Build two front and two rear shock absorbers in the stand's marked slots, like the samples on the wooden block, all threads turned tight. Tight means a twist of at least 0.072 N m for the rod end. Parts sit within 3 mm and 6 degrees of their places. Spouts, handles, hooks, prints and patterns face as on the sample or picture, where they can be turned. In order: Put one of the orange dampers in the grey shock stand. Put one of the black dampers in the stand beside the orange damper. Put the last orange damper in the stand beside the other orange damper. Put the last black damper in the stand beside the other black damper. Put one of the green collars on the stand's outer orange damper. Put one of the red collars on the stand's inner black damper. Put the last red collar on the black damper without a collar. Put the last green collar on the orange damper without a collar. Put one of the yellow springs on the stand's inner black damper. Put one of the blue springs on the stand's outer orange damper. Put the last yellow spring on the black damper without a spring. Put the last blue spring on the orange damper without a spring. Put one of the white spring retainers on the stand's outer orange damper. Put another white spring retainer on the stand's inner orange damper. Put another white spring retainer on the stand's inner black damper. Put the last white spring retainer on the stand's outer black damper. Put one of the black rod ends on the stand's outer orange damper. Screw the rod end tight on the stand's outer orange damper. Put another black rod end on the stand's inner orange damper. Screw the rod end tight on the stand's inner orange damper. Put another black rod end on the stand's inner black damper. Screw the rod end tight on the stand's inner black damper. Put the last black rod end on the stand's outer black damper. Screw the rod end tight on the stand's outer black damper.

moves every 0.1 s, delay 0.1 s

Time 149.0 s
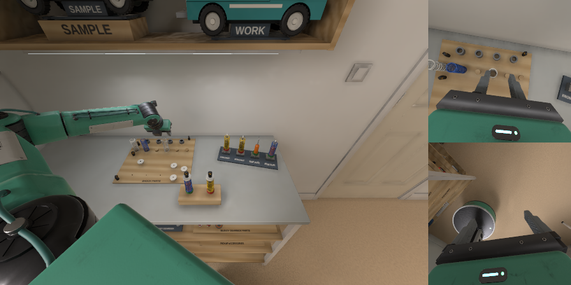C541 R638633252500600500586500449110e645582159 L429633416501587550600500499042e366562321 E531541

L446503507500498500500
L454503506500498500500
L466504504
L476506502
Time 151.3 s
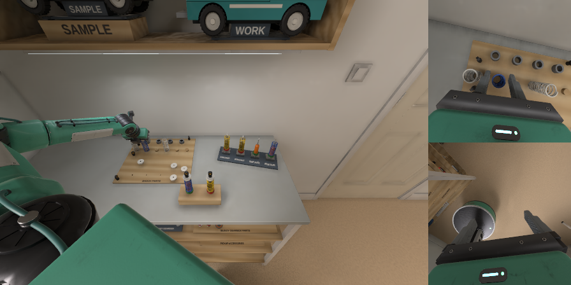C541 R638633252500600499586500449110e645582159 L403651420499587550600500503042e364563318 E531541

L500511498
L500505498
L500501499
hold
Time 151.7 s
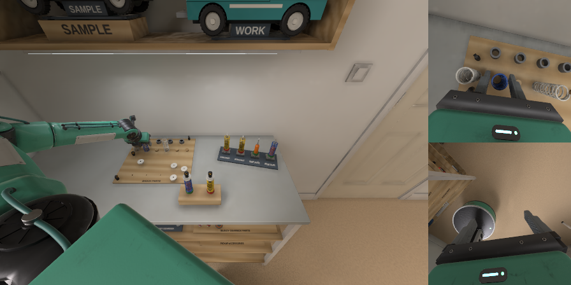C541 R638633252500600500586500449110e645582159 L403654419498587550600500503042e365563319 E531541

hold
L500499499500500500460
L500498499500500500460
L500498499500500500466
hold
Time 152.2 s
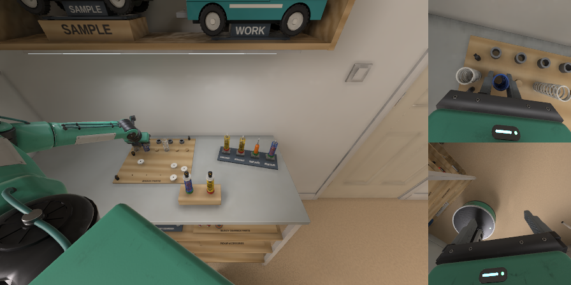C541 R638633252500600499586500449110e645582159 L403654419498587550600500503029e365563319 E531541

hold
hold
L500491499
L501482499
L503470499
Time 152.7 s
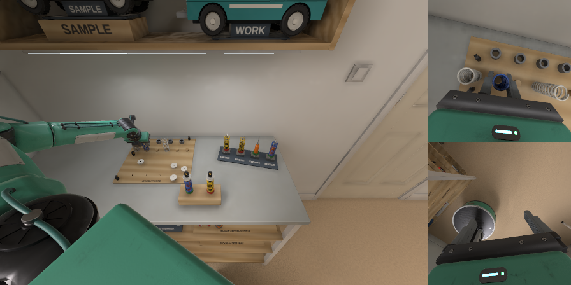C541 R638633252500600499586500449110e645582159 L403651419499587550600500503028e364563318 E531541

L506460498
L518454498
L531455497501501500500
L546464496
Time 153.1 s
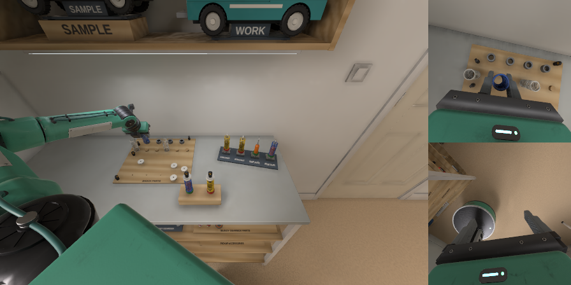C541 R638633252500600499586500449110e645582159 L410634419499586550600500503028e363561316 E531541

L557475495500502500500
L564483494
L565485494500502500500
L564486494500502500500
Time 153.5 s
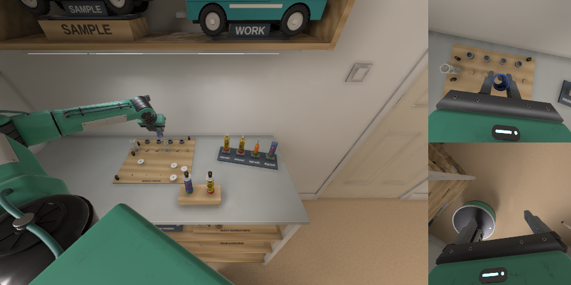C541 R638633252500600499586500449110e645582159 L435626417500586550600500500028e369563325 E531541

L564487494500502500500e529502534
L565488493500502500500e534500536
L565488493500502499500
L565490493500502499500
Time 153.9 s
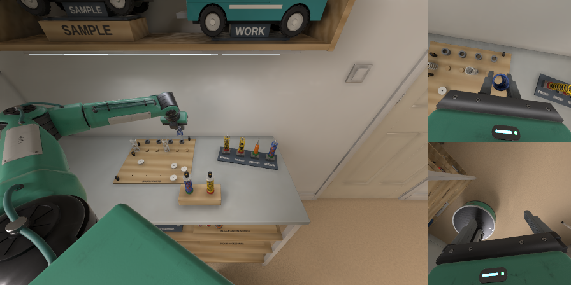C541 R638633252500600499586500449110e645582159 L463621415501587550600500497028e382564339 E531541

L565490494500502500500
L565492494500502500500
L564493494500502500500e551501530
L564493494500503500500e553500527
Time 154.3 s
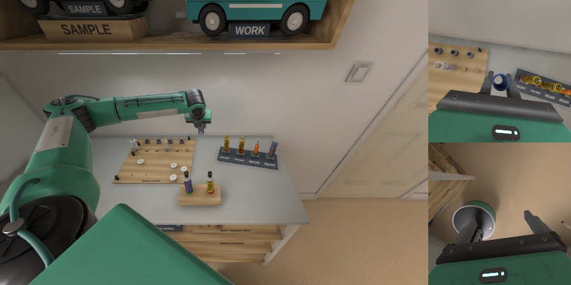C541 R638633252500600499586500449110e645582159 L490617412502587550600500495028e401565352 E531541

L564493494e555500524
L565495493501502499500e557499521
L565496493501502499500
L564496494500502500500
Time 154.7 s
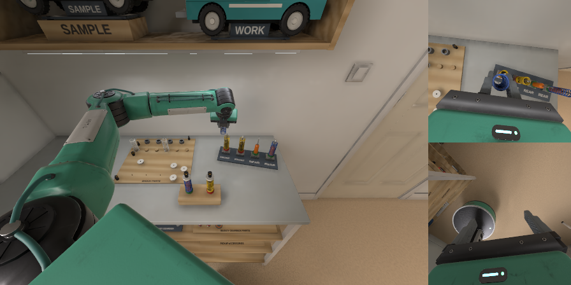C541 R638633251500600499586500449110e644582159 L517615410504586550600500492028e424564361 E531541

L565497494500502500500
L561497494500502499500
L556497494501502499500
L546497496
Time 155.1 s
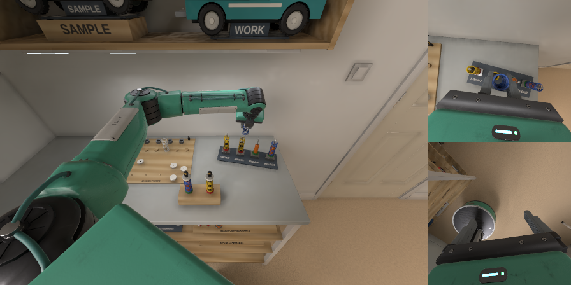C541 R637633251500600499586500449110e644581159 L544614408505587550599500489028e448565364 E531541

L537499496500501499500
L523504497500501499500
L513511498
L504518500e510506499
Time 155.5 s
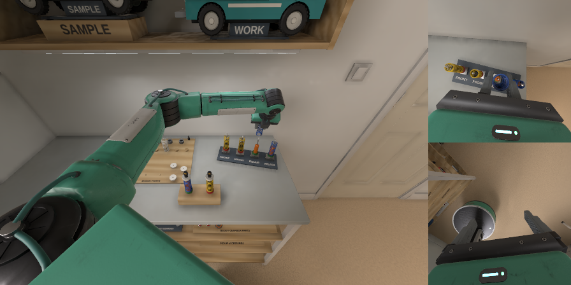C541 R637633251500600500586500449110e644581159 L556616407506586550599500488028e460566363 E531541

L500522500
L498518500
L498512499
L498505499
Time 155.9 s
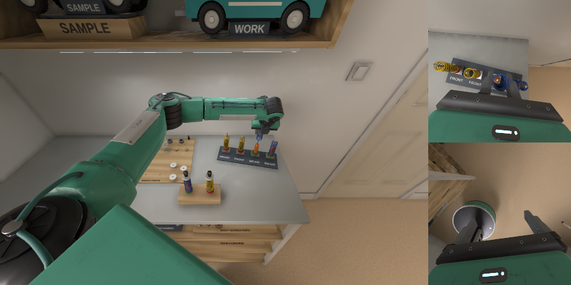C541 R637632251500600500586500449110e644581159 L556623407507586550599500488028e461569363 E531541

L498503499
hold
hold
hold
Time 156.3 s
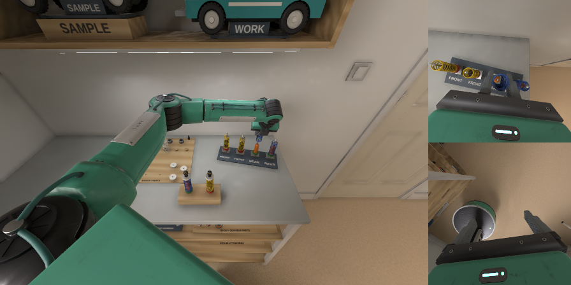C541 R637632251500600500586500449110e644581159 L556624407507586550599500488028e461569363 E531541

hold
hold
L497499500
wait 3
L499506500
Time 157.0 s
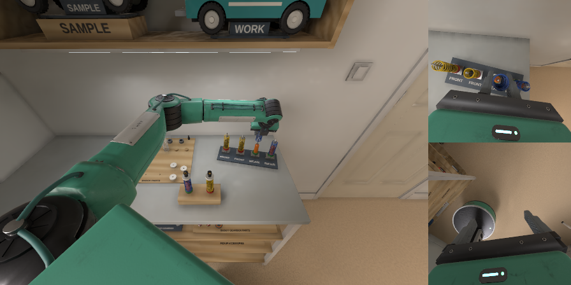C541 R637632251500600500586500449110e644581159 L556624407507586550599500488028e460569363 E531541

L499514500
L498520500
L498521499
L499523499500501500500
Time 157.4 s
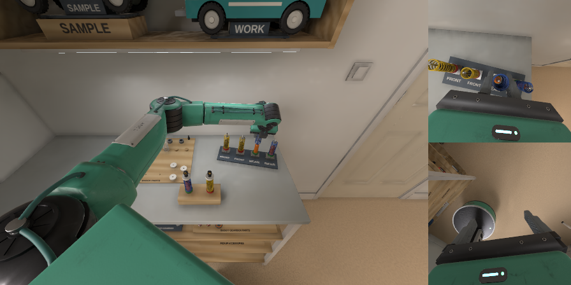C541 R637632251500600500586500449110e644581159 L555631407506586550599500488028e461573363 E531541

L499522499
L499521499500500500500
L499519499
L499513500
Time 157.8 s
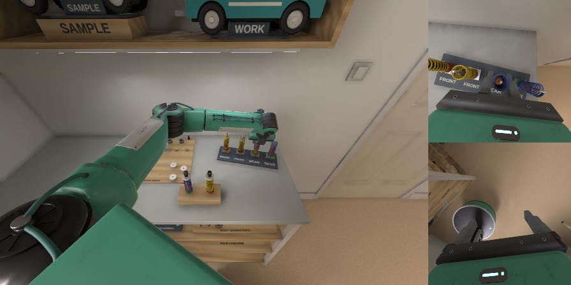C541 R637632251500600500586500449110e644581159 L556641407506586550599500488028e462578362 E531541

L498508499
hold
hold
L499498500
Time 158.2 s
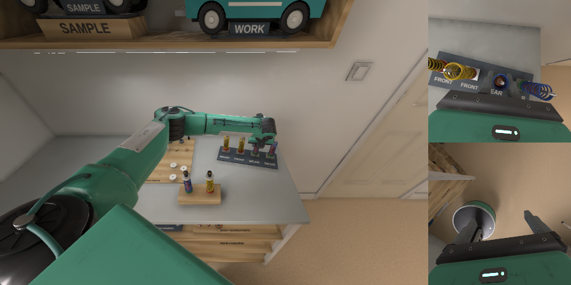C541 R637632251500600500586500449110e644581159 L555644407506586550599500488028e462579362 E531541

hold
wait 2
L499499500500500500514
hold
hold
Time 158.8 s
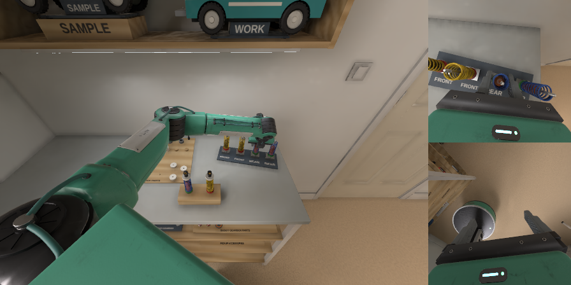C541 R637632251500600500586500449110e644581159 L556644407506586550599500487042e462579362 E531541

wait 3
L498493496
L497485491
L496473485
L493466480e490483503
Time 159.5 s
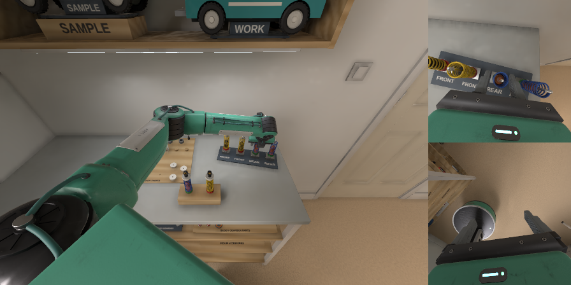C541 R637632251500600500586500449110e644581159 L555640405506586550599500488042e460576362 E531541

L486467478500501500500e485481504
L476474479500502500500
L462488482499503500500
L452500486499503500500
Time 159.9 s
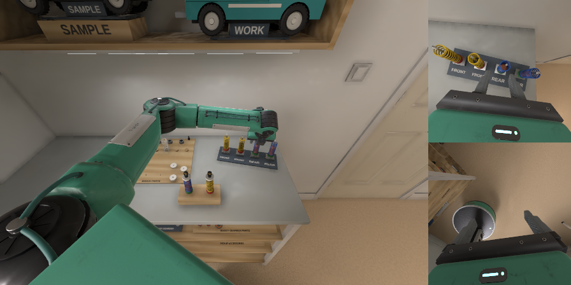C541 R637633251500600500586500449110e644581159 L548628396507586550599500485042e448571364 E531541

L443511489500504500500
L439515491500505500500
L438516491499505500500
L439516490499505500500
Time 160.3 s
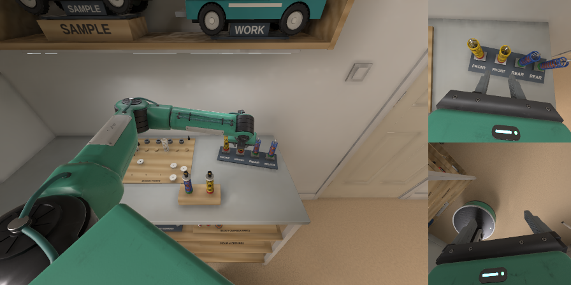C541 R638633251500600500586500449110e644581159 L525633392511586549598500479042e423572360 E531541

L438517490500505500500
L438516490500505500505
L439516490500505500500e446493473
L439516491500504501500e447491470
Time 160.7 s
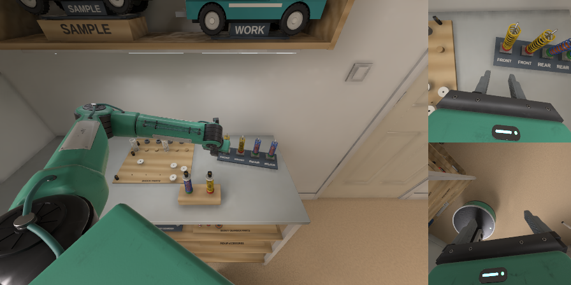C541 R638633252500600500586500449110e645581159 L500640388514586548596500472047e398572350 E531541

L440516491500504500500
L443515490500505500500
L448513492500505500500
L455512492
